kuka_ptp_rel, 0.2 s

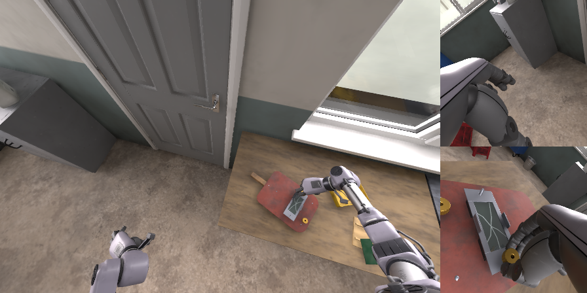R joints -8 43 70 86 -72 -105, 282 -486 58, 1 0 -100, 23 97 0, 17, tips 16 30 124, 22 63 126, 5 61 125, -12 43 56, -28 40 51. L joints -32 26 130 164 75 -107, 294 325 179, 13 2 -99, -61 -79 -9, 96, tips 15 12 123, 26 -105 124, 5 -106 125, -16 -106 122, -40 -102 103. Torso joints 659. Base. Head -15 63. Camera 221 -16 952, 44 -12 -89, -26 -97 0

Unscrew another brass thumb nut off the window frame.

R: PTP_REL {A1 8.87, A2 -4.69, A3 -6.68, A4 -13.06, A5 -15.27, A6 -18.87}
R: GRIP(2.6)
